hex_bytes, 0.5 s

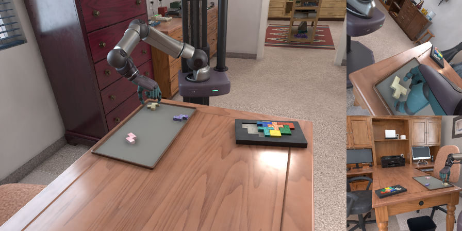R -132 508 1021, 0 100 0, 100 0 -3, 36, tips 15 12 124, 15 82 126, 6 44 74, -10 40 66, -22 39 59. Camera 550, -3 50 87, 100 6 0

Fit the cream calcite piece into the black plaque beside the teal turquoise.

7FB8038DE800800800C2E800867801800775801800800800800800800800800800
